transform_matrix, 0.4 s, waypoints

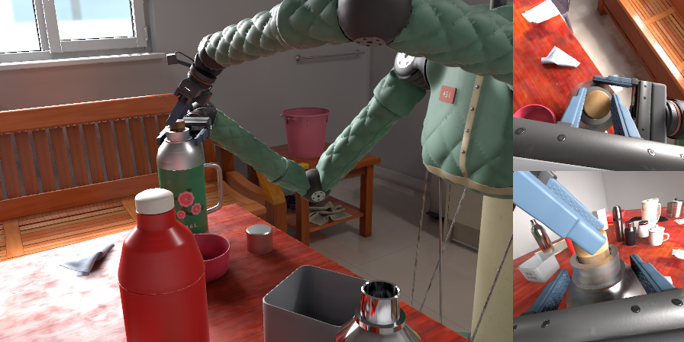R 821 -289 273, 55 83 -14, 83 -55 1, 92. L 826 -291 330, 49 -34 -80, -58 -82 0, 37. Base. Camera 1090 975 573, -34 -89 -29, -93 37 -4
right matrix: 0.071 0.834 0.547 0.821 0.123 -0.551 0.825 -0.289 0.990 0.009 -0.142 0.273; gripper: 0.092
left matrix: 0.658 -0.575 0.486 0.826 -0.463 -0.818 -0.342 -0.291 0.594 0.000 -0.805 0.330; gripper: 0.037
base: 0.000 0.000 0.000

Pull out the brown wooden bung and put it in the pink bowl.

right matrix: 0.093 0.834 0.544 0.821 0.140 -0.552 0.822 -0.289 0.986 0.000 -0.168 0.265; gripper: 0.090
left matrix: 0.678 -0.525 0.514 0.823 -0.418 -0.851 -0.318 -0.289 0.605 0.000 -0.797 0.331; gripper: 0.050
